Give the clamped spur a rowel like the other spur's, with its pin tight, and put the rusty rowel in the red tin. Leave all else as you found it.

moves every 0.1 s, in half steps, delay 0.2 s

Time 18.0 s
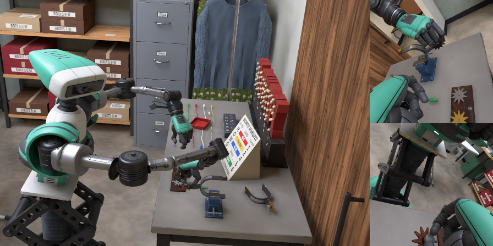C525 R511730604494600504410493544004t519534607i518559608m506545563r490543556l478542551e467681554 L504719662502600497455504589030t516484607i516422607m506456575r490460566l478461560e437686746

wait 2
Rt500517490i504482488
Rt500507496i501492496
Rt500499500i500501500
hold
Rt500498500i500502500
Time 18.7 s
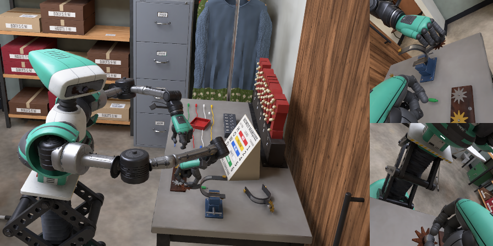C525 R511730604494600503409493541004t519533607i518559608m506545563r490543556l478542551e467681555 L504719662502600497455503589030t516484607i516422607m506456575r490460566l478461560e437686746

Rt500497500i500503500
Rt500494501i499506500m500500501r500499501l500500501
Rt499494500i499506500m500499505r500498504l500498504
Rt499497500m500499506r500499503l500499503
Rt499500500m500500506r500499506l501498505
